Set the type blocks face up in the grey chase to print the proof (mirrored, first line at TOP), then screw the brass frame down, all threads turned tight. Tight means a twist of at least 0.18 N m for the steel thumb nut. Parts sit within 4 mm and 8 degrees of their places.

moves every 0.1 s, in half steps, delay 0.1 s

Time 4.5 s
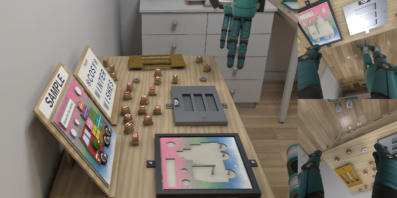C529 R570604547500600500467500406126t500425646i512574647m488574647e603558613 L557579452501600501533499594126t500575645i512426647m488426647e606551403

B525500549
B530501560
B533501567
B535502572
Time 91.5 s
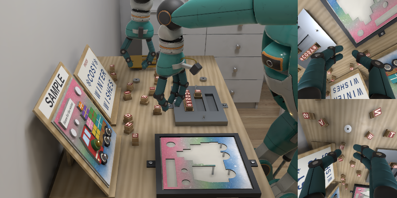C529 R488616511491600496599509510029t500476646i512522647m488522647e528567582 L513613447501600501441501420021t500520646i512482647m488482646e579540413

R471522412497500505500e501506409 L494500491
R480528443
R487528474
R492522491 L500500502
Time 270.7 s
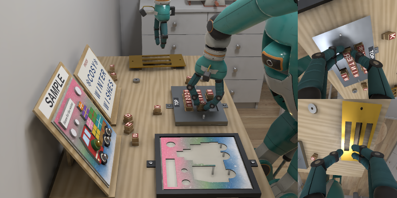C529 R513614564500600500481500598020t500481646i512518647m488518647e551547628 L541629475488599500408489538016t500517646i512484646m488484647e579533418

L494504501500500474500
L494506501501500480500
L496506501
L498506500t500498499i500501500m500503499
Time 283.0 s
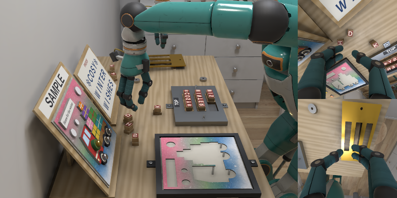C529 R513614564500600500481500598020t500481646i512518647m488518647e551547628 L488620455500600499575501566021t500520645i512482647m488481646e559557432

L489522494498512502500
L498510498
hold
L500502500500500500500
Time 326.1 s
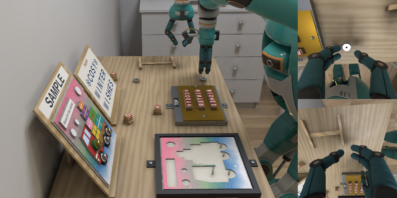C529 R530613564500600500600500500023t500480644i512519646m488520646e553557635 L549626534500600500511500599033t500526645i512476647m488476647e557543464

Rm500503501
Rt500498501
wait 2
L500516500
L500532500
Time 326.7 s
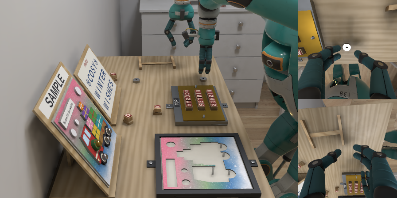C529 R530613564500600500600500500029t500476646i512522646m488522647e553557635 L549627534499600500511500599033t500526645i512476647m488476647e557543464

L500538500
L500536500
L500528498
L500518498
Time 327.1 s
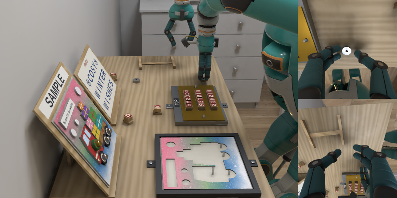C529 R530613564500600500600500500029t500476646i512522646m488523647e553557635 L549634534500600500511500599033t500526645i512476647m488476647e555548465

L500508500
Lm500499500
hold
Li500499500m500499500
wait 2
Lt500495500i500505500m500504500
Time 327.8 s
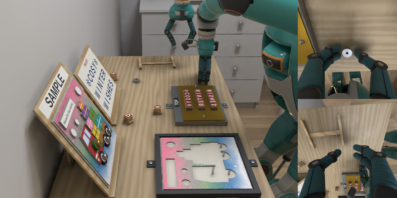C529 R530613564500600500600500500029t500476646i512522646m488523647e553557635 L549636534499600499511501599033t500526645i512476647m488476646e555548465

hold
L500504502502500498500t500495500m500505500
Lt500495500i500505500m500505500
Lt500496500i500505500m500505500
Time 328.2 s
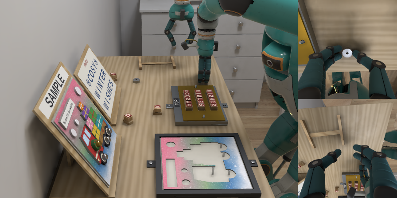C529 R530613564500600500600500500029t500476646i512522646m488523647e553557635 L549636534500600500511500599024t500520645i512478647m488480646e555548465

Lm500504500
Lt500499500i500501500m500501500
Lt500496499i500501500m500503499
Lt500495498i500501499m500504499
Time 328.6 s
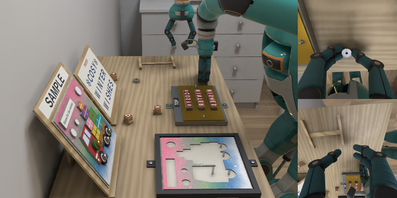C529 R530613564500600500600500500029t500476646i512522646m488523647e553557635 L549636534500600500511500599020t500518645i512481647m488481646e555548465

Lm500505498
L502494500t500495498i500503499m500505499
L502476500t500496499
R500500500 L500458500m500506499
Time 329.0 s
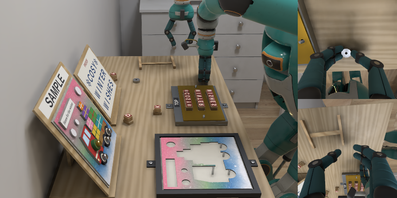C529 R530613564500600500600500500029t500476646i512522646m488523647e553557635 L549634534500600500511500599018t500517645i512483646m488481647e555547464

L500450500500498500500m500507498
L498448490500484500500e514466487
L496450474500464500500e518460475
L493462457500442500500e520462462
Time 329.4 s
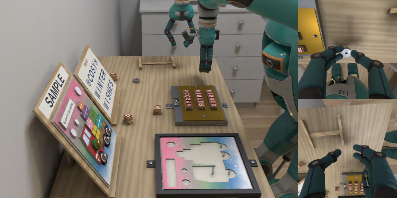C529 R530613564500600500600500500029t500476646i512522646m488523647e553557635 L549622530500600500492500600018t500517645i512483646m488482647e558540460

L489482445500426500500e519468456
L490498439500416498500e519476454
L490500439500414498500e521476456
L489502437500414498500e523476456
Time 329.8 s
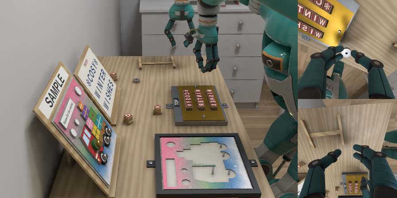C529 R530614564500600500600500500029t500476646i512522646m488523647e553558635 L546621517500600500435500576018t500517645i512483646m488482647e563534450

L487498437500412500500e525474457
L489500437500412498500
L490502439500412498500
L489502437498412500500
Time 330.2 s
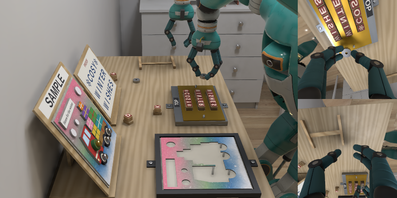C529 R530614564500600500600500500029t500476646i512522646m488523647e553557635 L544621503500600500402500520018t500517645i512483646m488482647e568530441

L489500437498414500500
L489498437500414500500e529482467
L490500439500412498500e529480471
L490500439500412498500e524496461
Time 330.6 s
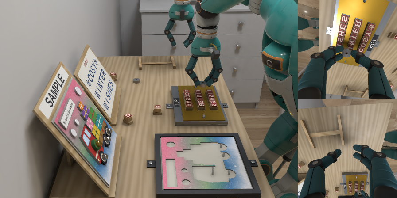C529 R530613564500600500600500500029t500476646i512522646m488523647e553557635 L542621491500600500407500463018t500517645i512483646m488482647e574526434

L487500437500412500500e522508452
L489500435500412500500e521516448
L489500437500412500500e522514452
L489500437500412498500e522518452
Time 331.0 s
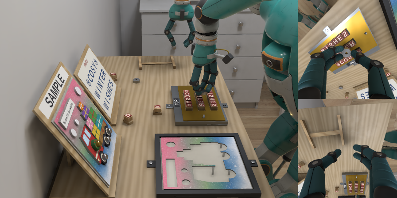C529 R530613564500600500600500500029t500476646i512522646m488523647e553557635 L539620476500600500457500410018t500517645i512483646m488482647e579528423

L490500439500414498500e524512459
L490508443500420500500
L490516451498430500500
L492524465498450500500
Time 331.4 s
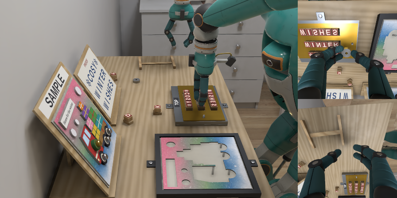C529 R530613564500600500600500500029t500476646i512522646m488523647e553557635 L537623464500600500511500401018t500517645i512483646m488482647e583530416

L497528482500476500500
L499524494
L500512500
L500502502500500500500
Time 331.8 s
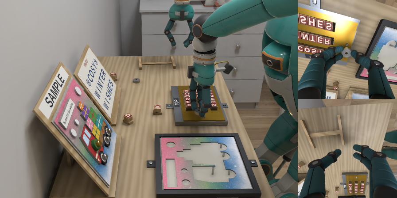C529 R530613564500600500600500500029t500476646i512522646m488523647e553557635 L537627463500600500518500402018t500517645i512483646m488482647e583532415

hold
hold
hold
L510504500
L521510503
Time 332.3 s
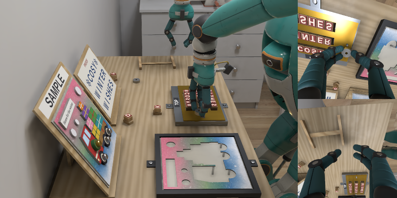C529 R530613564500600500600500500029t500476646i512522646m488523647e553557635 L538627463500600500518500402018t500517645i512483646m488482647e583532415

L519510503498500500500
L511510502
L504508501
L502508500
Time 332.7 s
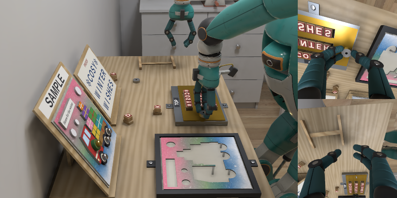C529 R530613564500600500600500500029t500476646i512522646m488523647e553557635 L541629463500600499518499402018t500517645i512483646m488482647e583532415

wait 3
Rt500498500i500502500m500502500 Lt500498499m500503499
Lt500499500i500501500m500501500
Lt500502500i500498500m500498500
Ri500501500 Lt500503500i500497500m500497500
Lt500504500i500495500m500496500
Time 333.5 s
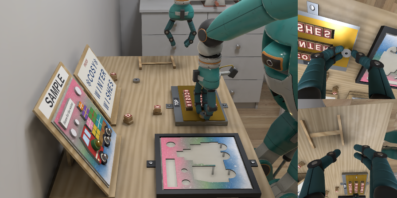C529 R530613564500600500600500500033t500474646i512524646m488524647e553557635 L541630463500600499518499402021t500519645i512482646m488480647e583532415

Li500497500
Lt500503500m500499500
Li500499501
R493500495500508500500 Lt500502500
R484502489500522500500 Li500499501
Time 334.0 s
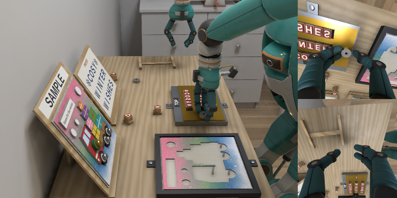C529 R529613564500600500600500498033t500474646i512524646m488524647e553557634 L541630463500600499518499402028t500523645i512478646m488477647e583532415

R470502477500540500500
R455504465500560500500
R444504459500574500500e459504452
R439504454500584500500e461500448 Le501496504
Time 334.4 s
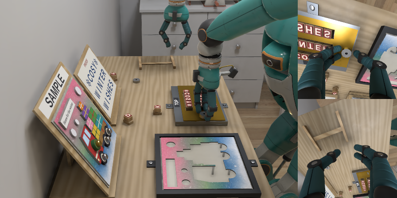C529 R522614558500600500594500465033t500474646i512524646m488524647e546558627 L541630463500600499518499402029t500524645i512478647m488477647e583532415

R437504450498588500500e460500444 L500500500
R434504448498590502500e462502442
R435506450500590500500e465502439
R435504450500590500500
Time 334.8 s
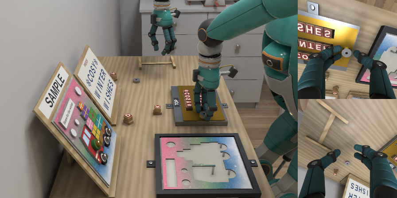C529 R506615546501600500544500410033t500474646i512524646m488524647e537559614 L541630463500600499518499402029t500524645i512478647m488477647e583532415

R437502452498590502500
R437506452498590502500
R442518457500580500500
R455540465500562500500
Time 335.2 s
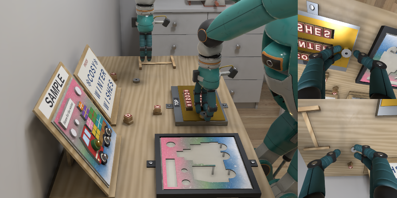C529 R493617536501600500481500402033t500474646i512524646m488524647e531561599 L541630463500600499518499402029t500524645i512478647m488477647e583532415

R472550478500540502500e489520469
R486542490498518502500e496512490
R498526498
hold
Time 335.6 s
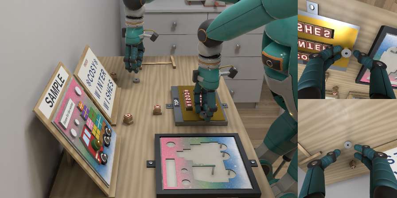C529 R489625533500600500463500407033t500474646i512524646m488524647e530564595 L541630463500600499518499402029t500524645i512478647m488477647e583532415

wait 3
R500500500
hold
hold
R500514500
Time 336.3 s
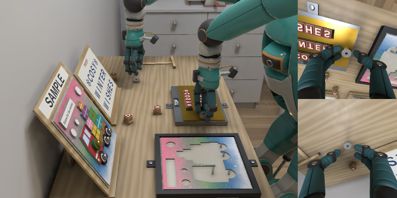C529 R489626533500600500464500407033t500474646i512524646m488524647e530564595 L541630463500600499518499402029t500524645i512478647m488477647e583532415

R502530500
R502538500
R500536500
R500526500
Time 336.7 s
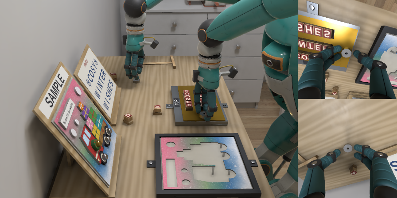C529 R489632533500600500464500407033t500474646i512524646m488524647e529568595 L541630463500600499518499402029t500524645i512478647m488477647e583532415

R500516500
R500508500
hold
R500502500
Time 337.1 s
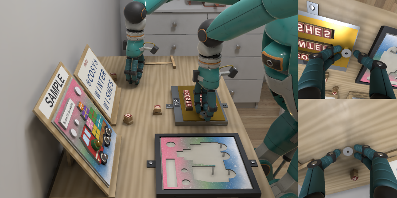C529 R489635533500600500464500407033t500474646i512524646m488524647e529569595 L541630463500600499518499402029t500524645i512478647m488477647e583532415

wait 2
Rt500505500i500495500m500495500
hold
R500502500500500500500t500505500m500495500
Rt500506500i500495500m500495500
Rt500502499i500499500m500499500
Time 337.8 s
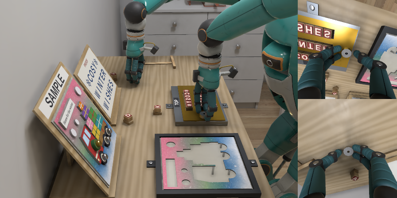C529 R489635533500600500464500407022t500479646i512518646m488518647e529569595 L541630463500600499518499402029t500524645i512478647m488477647e583532415

Rt500505498i500497499m500497499
Rt500506498i500496499m500496499
hold
R500492500
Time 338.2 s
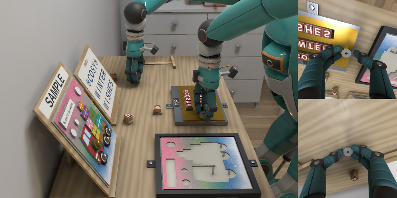C529 R489635533500600500464500407017t500482645i512517646m488517646e529569595 L541630463500600499518499402029t500524645i512478647m488477647e583532415

R500476500
R500458500t500504499i500497499m500496499
R502450500500498500500
R510450496500484500500
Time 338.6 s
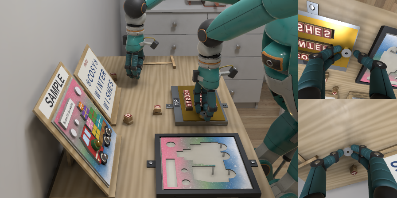C529 R489628533500600500464500407017t500482645i512516646m488516646e530566596 L541630463500600499518499402029t500524645i512478647m488477647e583532415

R521452490500464500500e504472501
R532464486502442500500e504478501
R542482485502426500500e503490504
R546496482500418500500e501500504
